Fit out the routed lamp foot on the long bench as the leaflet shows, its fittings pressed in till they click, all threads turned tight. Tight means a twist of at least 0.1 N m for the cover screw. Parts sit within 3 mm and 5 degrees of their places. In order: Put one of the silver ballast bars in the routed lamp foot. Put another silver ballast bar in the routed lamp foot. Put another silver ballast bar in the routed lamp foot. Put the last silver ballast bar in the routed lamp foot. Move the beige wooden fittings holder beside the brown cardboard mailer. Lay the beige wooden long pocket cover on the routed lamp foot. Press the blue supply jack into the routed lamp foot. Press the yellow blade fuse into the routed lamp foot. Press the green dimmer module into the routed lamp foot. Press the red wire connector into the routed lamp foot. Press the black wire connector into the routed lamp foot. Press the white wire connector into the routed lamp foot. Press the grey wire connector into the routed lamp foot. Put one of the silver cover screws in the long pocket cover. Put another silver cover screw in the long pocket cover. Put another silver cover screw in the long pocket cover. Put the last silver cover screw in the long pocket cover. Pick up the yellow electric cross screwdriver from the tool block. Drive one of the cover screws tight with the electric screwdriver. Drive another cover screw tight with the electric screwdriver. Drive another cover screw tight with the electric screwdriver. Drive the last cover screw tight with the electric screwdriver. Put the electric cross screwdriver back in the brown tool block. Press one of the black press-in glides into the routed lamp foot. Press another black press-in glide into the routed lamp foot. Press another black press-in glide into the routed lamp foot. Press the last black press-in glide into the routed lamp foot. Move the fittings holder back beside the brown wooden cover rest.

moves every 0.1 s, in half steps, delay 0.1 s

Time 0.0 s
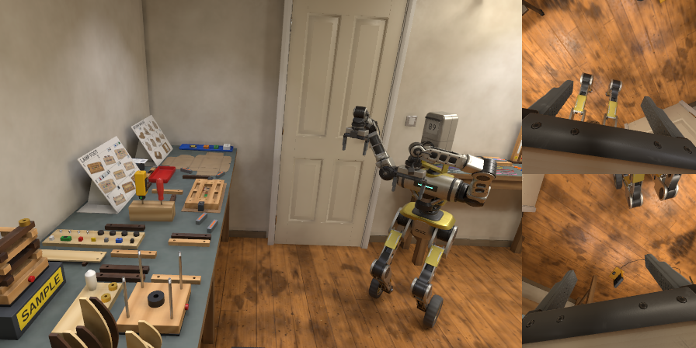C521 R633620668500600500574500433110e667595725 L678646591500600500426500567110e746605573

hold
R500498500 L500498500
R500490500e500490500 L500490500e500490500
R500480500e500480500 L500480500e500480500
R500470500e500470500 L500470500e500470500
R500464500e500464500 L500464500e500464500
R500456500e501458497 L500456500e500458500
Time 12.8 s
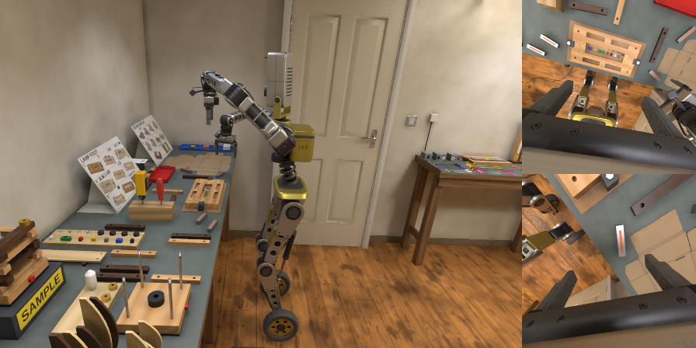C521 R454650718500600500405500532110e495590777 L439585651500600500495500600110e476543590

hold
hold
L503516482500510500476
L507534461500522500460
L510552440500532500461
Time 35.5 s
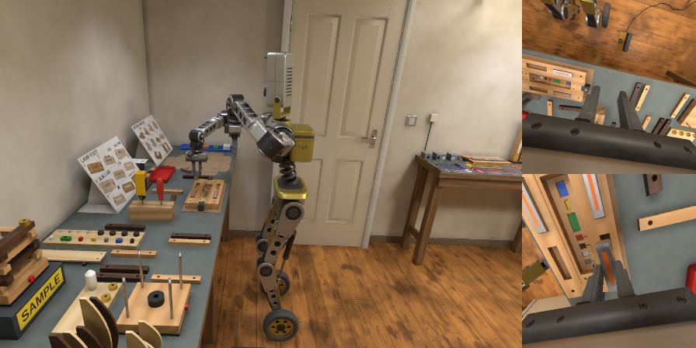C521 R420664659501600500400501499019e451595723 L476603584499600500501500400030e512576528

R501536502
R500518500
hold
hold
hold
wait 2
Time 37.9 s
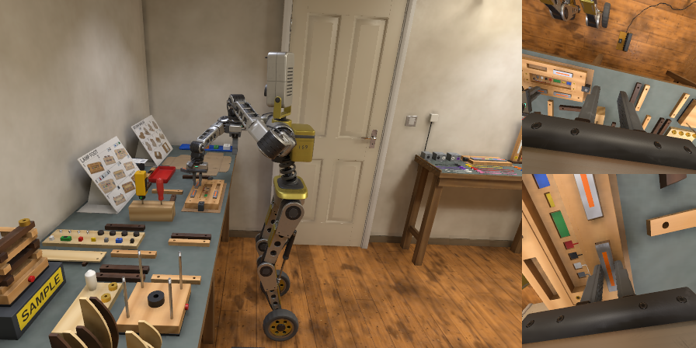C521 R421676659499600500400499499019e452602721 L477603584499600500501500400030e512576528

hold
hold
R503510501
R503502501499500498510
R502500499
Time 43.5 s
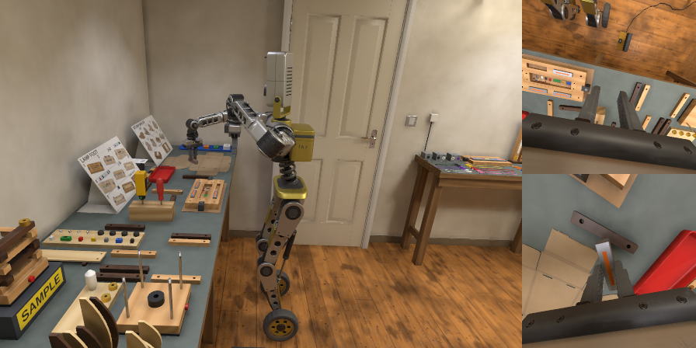C521 R408657710500600500424500435019e464591753 L476603584499600500502500400030e512577528

R566490420500530500500
R565490418499532498500
R566490420499532498500
R566490420500532500500
R566490420500532500500
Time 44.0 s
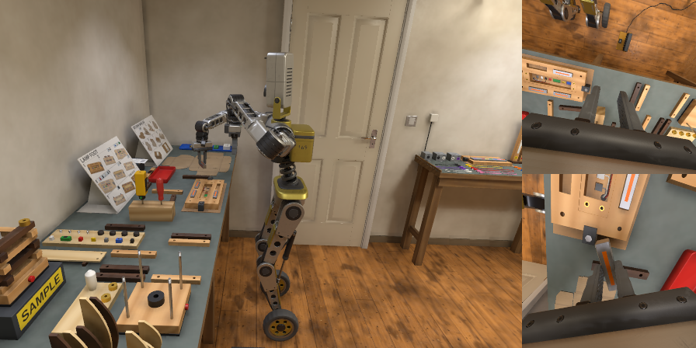C521 R426655688500600501409500459019e462590749 L476603584499600500502500400030e512577528

R566490420497532499500
R564490421497532499500
R564494421500532500500e474488446
R562502422500530500500
R557518432500528500500
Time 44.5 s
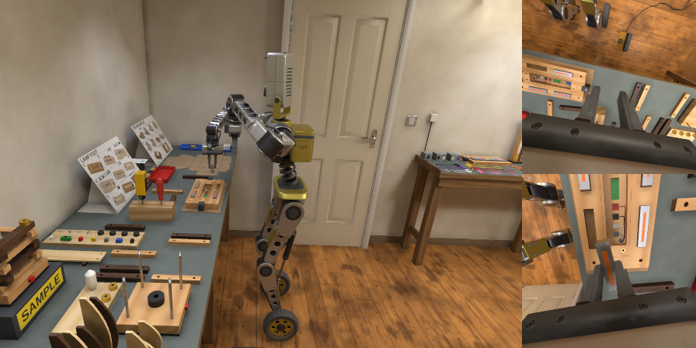C521 R443654667500600500401500487019e456588737 L476603584499600500501500400030e512576528

R546534448499526498500
R524550471500516500500
R508560490
R500552500
R498538501
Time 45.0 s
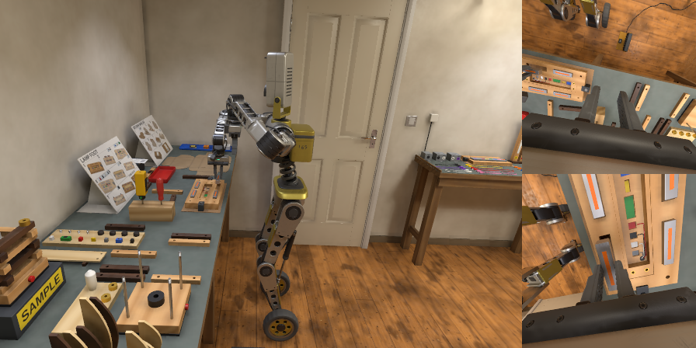C521 R449666660500600500400500499019e453593730 L476603584499600500501500400030e512576528

R500518500
hold
hold
R500502500493500500500
R499508498488500500500
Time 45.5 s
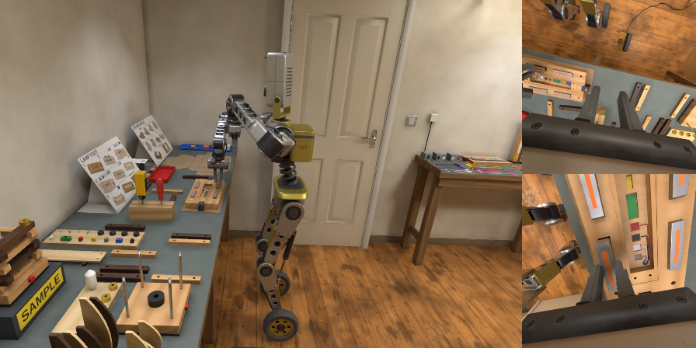C521 R449670659500600498400500499019e453597730 L476603584499600500501500400030e512576528

R500512500490500499500
R500510500
R499508503500500500500
R501506506
R500508504507500500500
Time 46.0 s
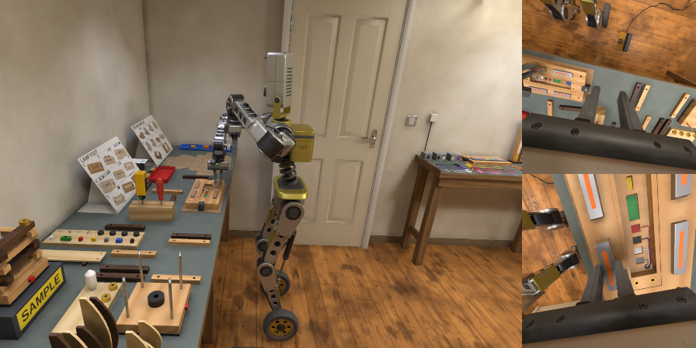C521 R449673660500600494400500499019e454599733 L476603584499600500502500400030e512576528

R500510500512500500500
R499516498510500501500
R502520499504500500500
R502520499
R502524499
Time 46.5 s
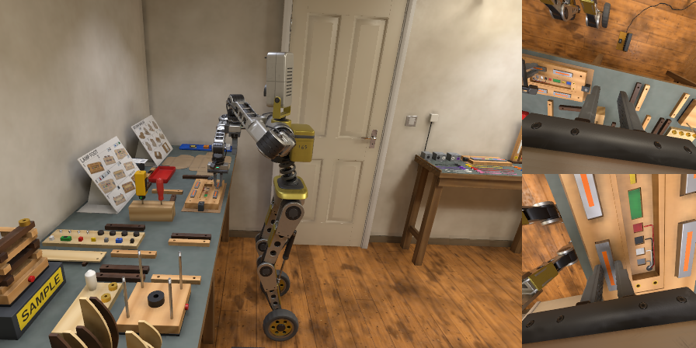C521 R449676660500600500400500499019e453600729 L476603584499600500501500400030e512576528

hold
hold
R500510500
R500502500500500500510
R500500500
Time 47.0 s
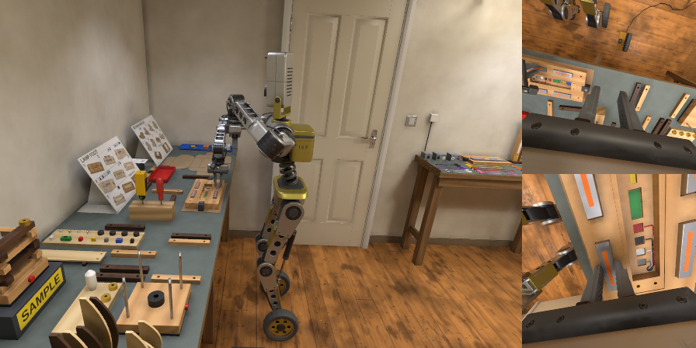C521 R449676660500600500400500499029e453600729 L476603584499600500502500400030e512577528

hold
hold
R500494500
R500476500
R500454500
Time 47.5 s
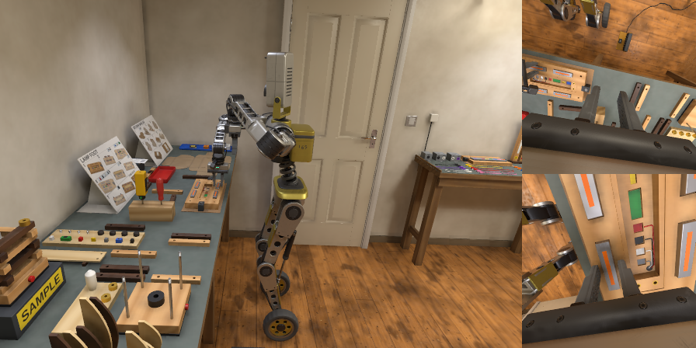C521 R449674660500600500400500499029e453599729 L476603584499600500502500400030e512576528

R502432499e499456506
R499420503
R494412520
R486408539
R482412555
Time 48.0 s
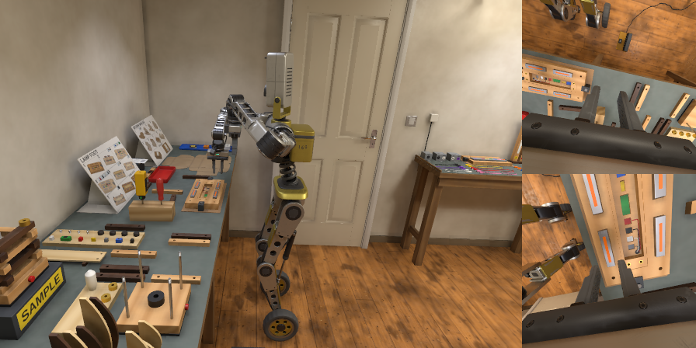C521 R448652664499600500400499499029e455587735 L476603584499600500501500400030e512577528

R479418565
R476422568
R476424571
R476424571
R476424571
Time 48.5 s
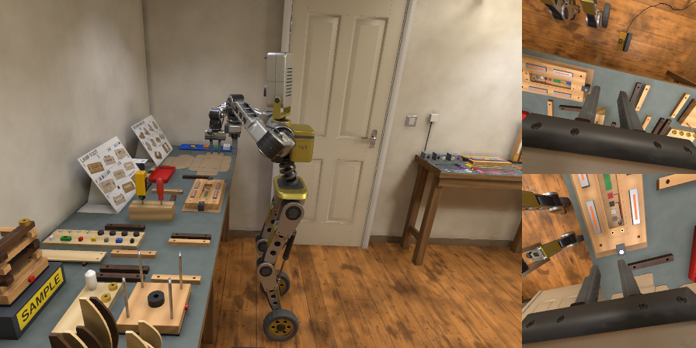C521 R442633680500600500400500499029e462580748 L476603584499600500501500400030e512577528

R474424572
R475428570e534476533
R481442556e526482524
R487458541e518488515
R492478521e509494506
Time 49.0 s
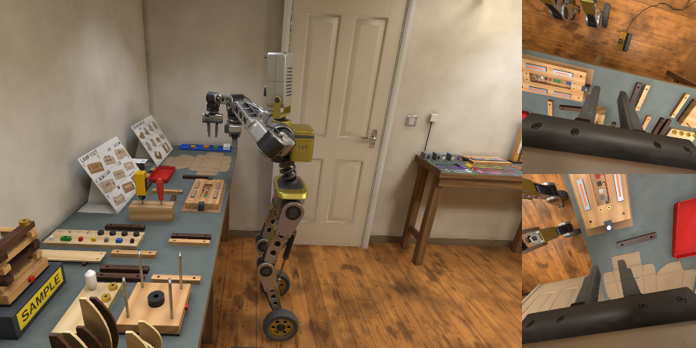C521 R436615698500600500400500499029e472574758 L476603584499600500501500400030e512576528

Re503494501
hold
hold
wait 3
R500502500
hold
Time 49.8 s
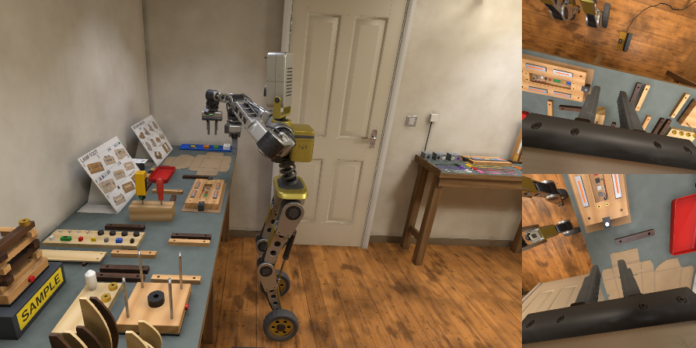C521 R436613699500600500400500499029e473573759 L476603584499600500501500400030e512576528

hold
hold
B498500501
B492500506
R500500500 B485500513
B477500520
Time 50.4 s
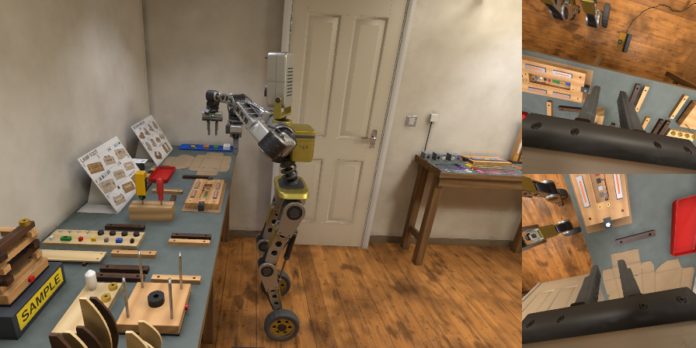C521 R437613698500600500400500497029e474573758 L480603583500600500503500400030e518576527

R502498499500500500500 B469499526
B462499532
R502498499 B455498538
B449498543
B444498547
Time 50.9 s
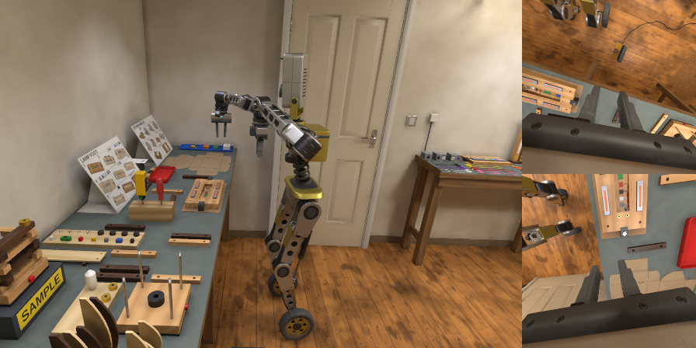C521 R454613686500600500401500484029e483573751 L511603578499600500516500401030e556576528

B440497551
L502500499 B436497555
B433496558
B430496560
B429496560
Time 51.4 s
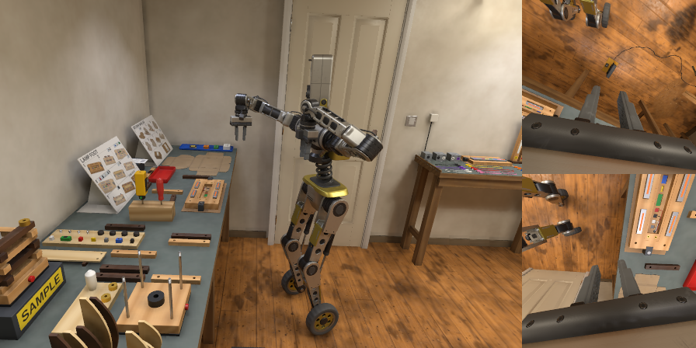C521 R484613673500600501407500464029e498573742 L563603579499600500536500407030e616577539

B429496561
R500500500 B429496560
B430496559
B433496557
B436497555
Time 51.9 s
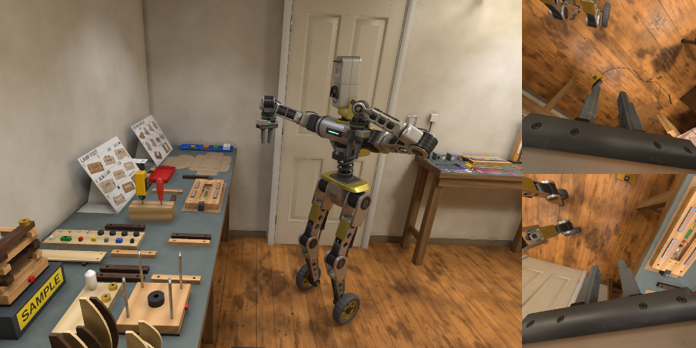C521 R519613667500600500417500444029e517573737 L617603592499600500556500417030e678577566

L498500501 B440497551
B445498547
B451498543
B457498537
B463499531
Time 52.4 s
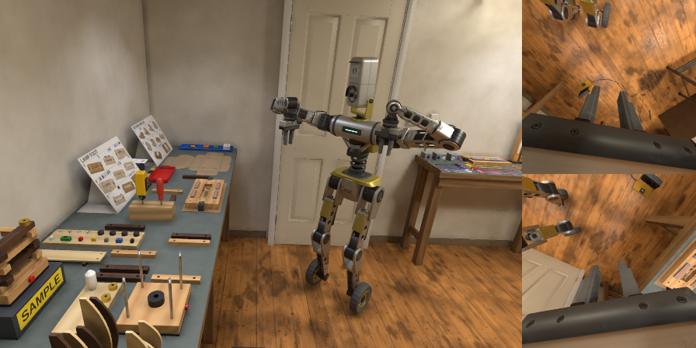C521 R546613667500600500428500431029e532573736 L655603610499600499569500428030e719577594

R498502501 L497500499 B470500525
B478500519
B486500513
R496502500 L494500499 B494500506
B502500505
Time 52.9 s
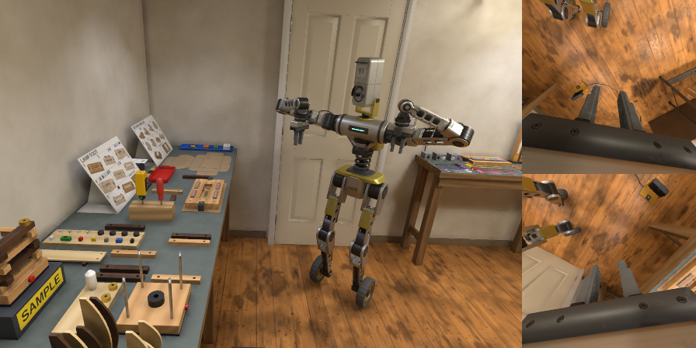C521 R556613668500600500432500426029e538573736 L668603619499600499574500433030e733577606

B510500510
B519500520
R500500496 L501502497 B528501530
B536501539
B544502546
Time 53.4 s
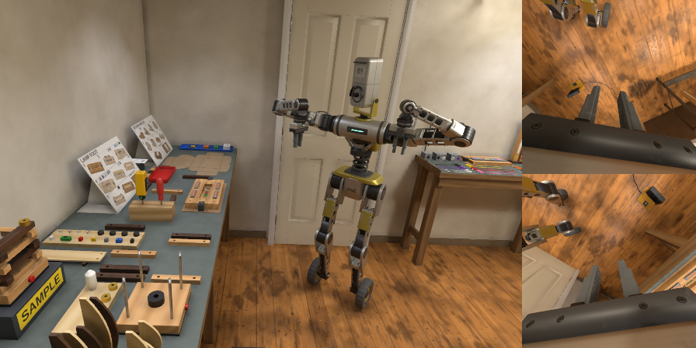C521 R553613650500600500439500421029e529573716 L669603611500600499579500439030e735576604

R501500497 B550502553
L501500497 B556503559
B561504565
L502500499 B565504569
B567504572
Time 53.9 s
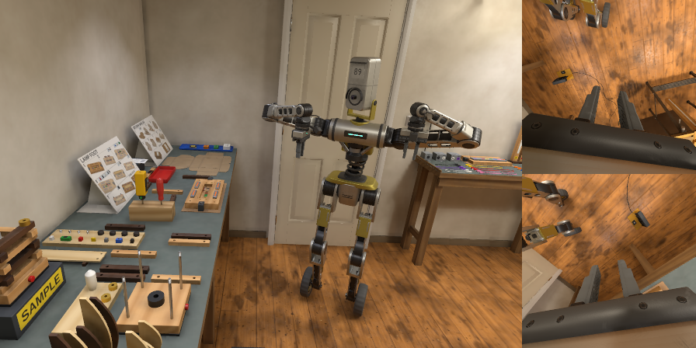C521 R553613601500600500459500409029e515573660 L675603589500600499591500459030e741577599

B569505574
B570505575
B570505574
B569505573
B566505570
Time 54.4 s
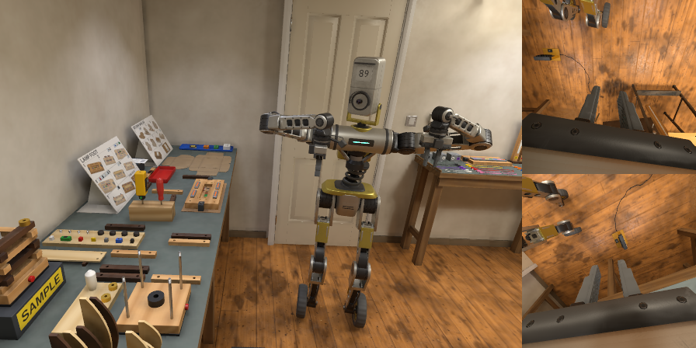C521 R565613549500600500483500402029e513573604 L687603568500600499599500483030e747577594

R503500501 B562504566
B557503561
B551502555
B545502548
B538502540
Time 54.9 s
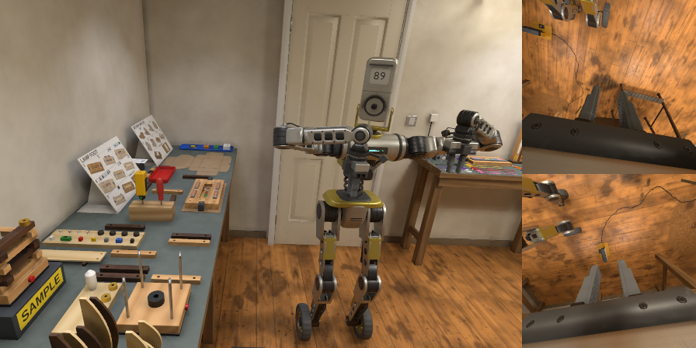C521 R590613503500600500508500400029e529573537 L703603551500600499600500508030e757577591

B530501532
R497500502 B522500524
B513500515
L497500499 B505500505
R499498503 B503500497
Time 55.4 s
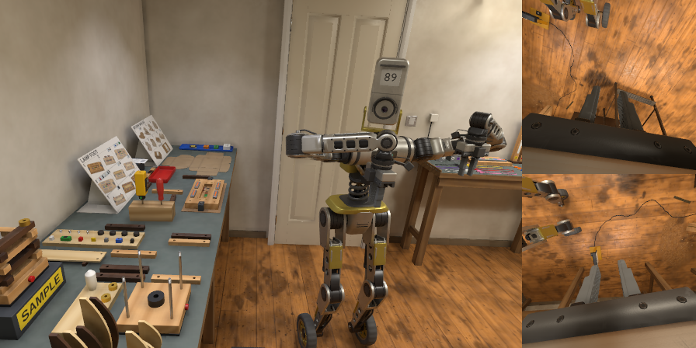C521 R600613490499600500515500401029e536573519 L709603547500600499599500516030e759576591

B507500491
B513500486
B519500482
B525499477
B530499471
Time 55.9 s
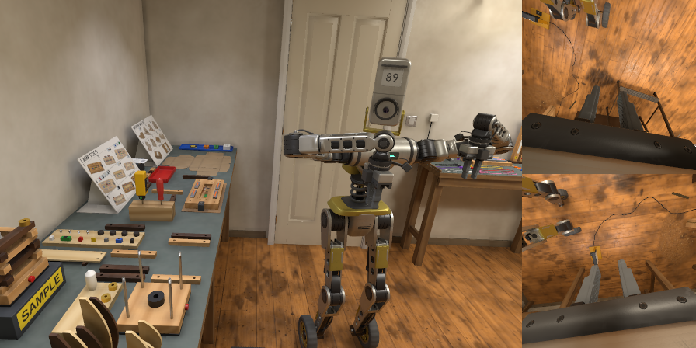C521 R596613486500600500511500401029e534573518 L708603537500600499599500511030e760576581

B534499466
R499502498 L499500498 B538499461
B543498457
B547498453
R497500499 B551498449
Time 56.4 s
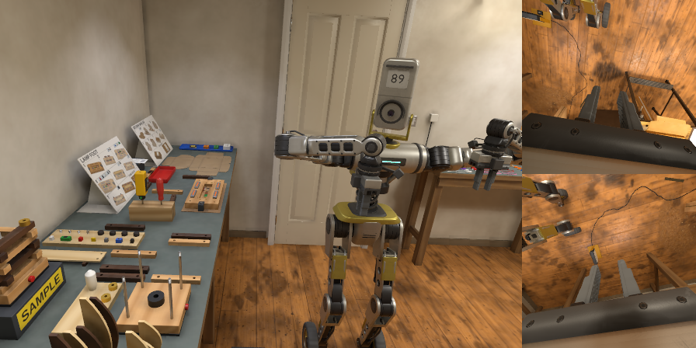C521 R581613470500600500495500400029e524573511 L699603503500600499600500495030e757576535

L499500498 B554497445
B558497441
B561496438
R499502498 L499500498500502500500 B564496435
B567496432
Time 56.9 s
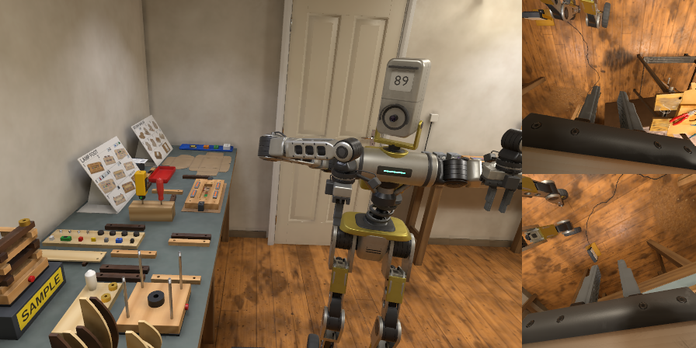C521 R558613454500600500475500403029e512573507 L680603463500600499597500475030e746576489

B569496430
B571495428
B572495427
B574495426
B574495425
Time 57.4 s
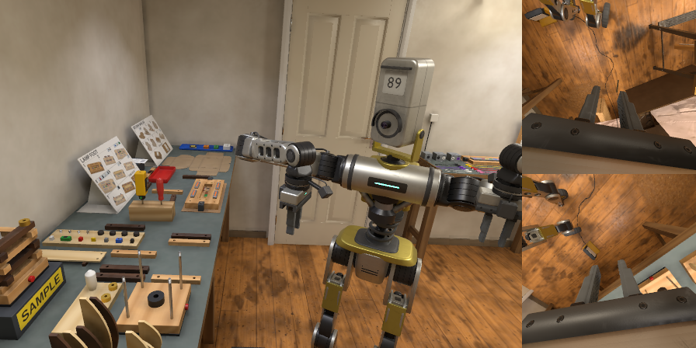C521 R520613440500600500447500415029e490574503 L639603412500600499585500447030e706576412

B575495424
L498500501 B575494424
B574494424
B573495425
B572496427
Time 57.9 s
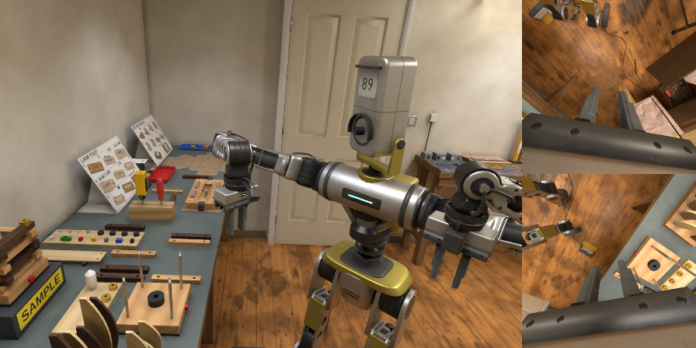C521 R481613437500600500425500433029e470574507 L587603376500600500566500425030e651576358

B571496428
B570495430
B568495432
B565496434
B561497437
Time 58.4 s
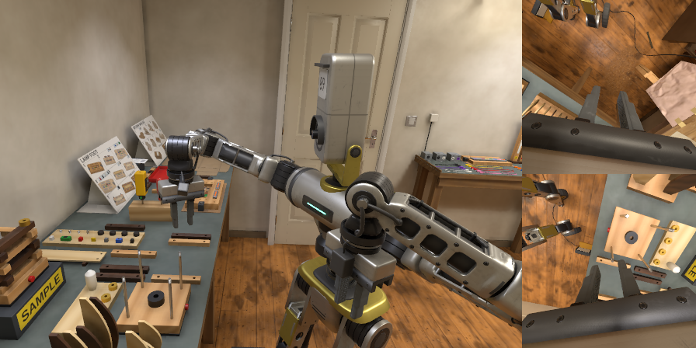C521 R445613444500600500411500455029e453574514 L532603358500600500544500410030e590576324

B558497441
B555497444
B552497448
B548498452
B543498456
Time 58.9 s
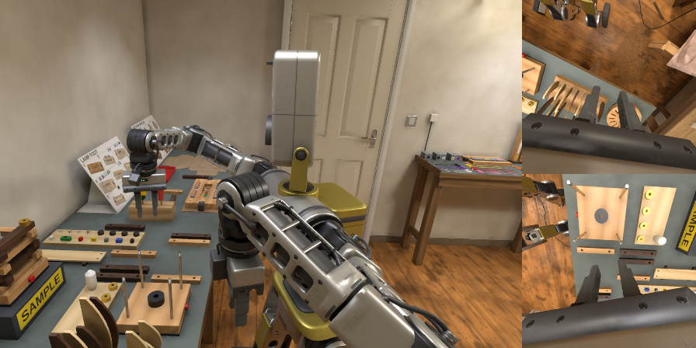C521 R420613456500600500403500474029e442574523 L487603354499600500525500403030e536576309

B539499460
B534499465
B530499470
B525499475
R502500499 L503500501 B519500481
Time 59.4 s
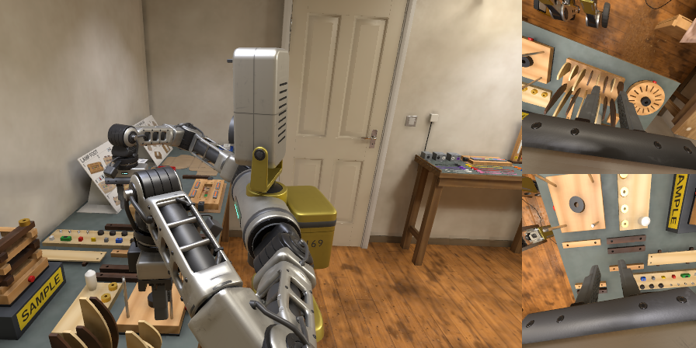C521 R405613466500600500401500487029e436573530 L459603356499600500513500401030e502576305

B514500486
L503500498500498500500 B509500491
hold
R500498500
R502498499
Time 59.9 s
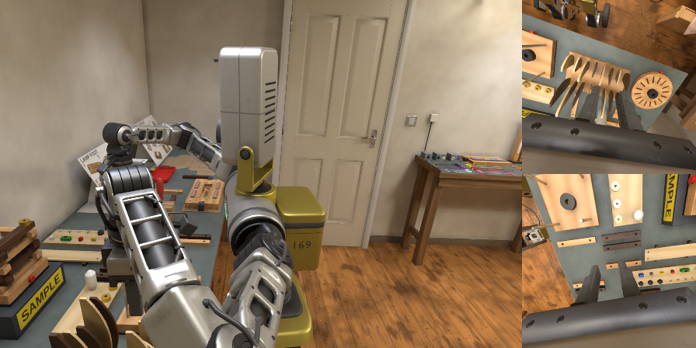C521 R402613469500600500401500490029e434573531 L453603357500600500511500401030e495576305

hold
L500500500
hold
hold
hold
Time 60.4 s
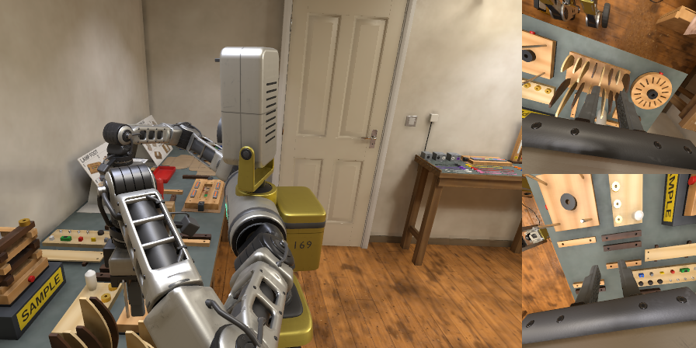C521 R403613468500600500401500490029e434573531 L454603357499600500511500401030e495576305

hold
R485512514497512499527
R469526530496524500540
R455542546493536500540
R445550555491544501540
R439554561492548502538
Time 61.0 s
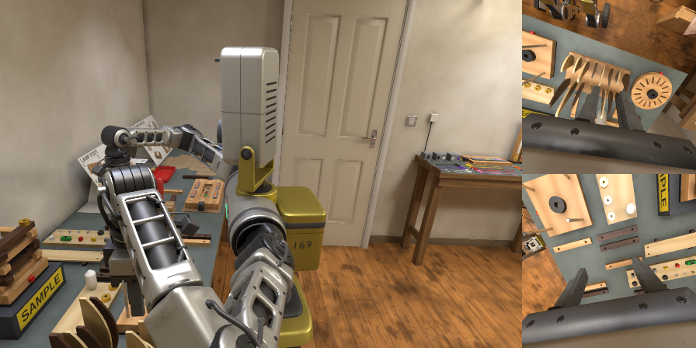C521 R397618474500600497400500506071e436577535 L454603357499600500511500401030e495577305

R437554562492548502500
R437552562492548502500
R437554562493550504500
R437554562493550507500
R438552559493548507500
